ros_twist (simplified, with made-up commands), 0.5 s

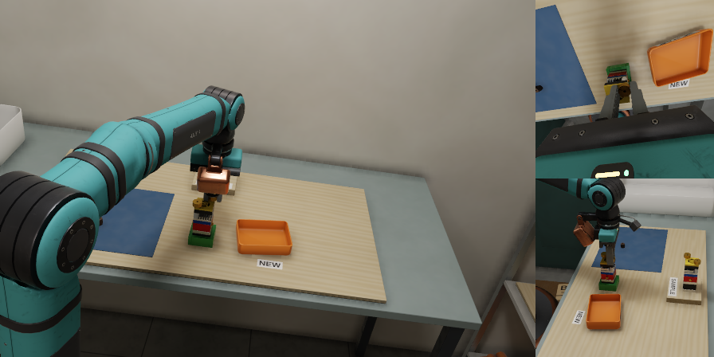R 638 -49 954, 0 0 -100, 28 -96 0, 20. Camera -322 -348 1652, 83 15 -53, 26 -96 13

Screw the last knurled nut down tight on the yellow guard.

twist: {linear: {x: 0.000, y: 0.000, z: -0.001}, angular: {x: -0.01, y: -0.01, z: 0.41}}
gripper: {position: 0.035}
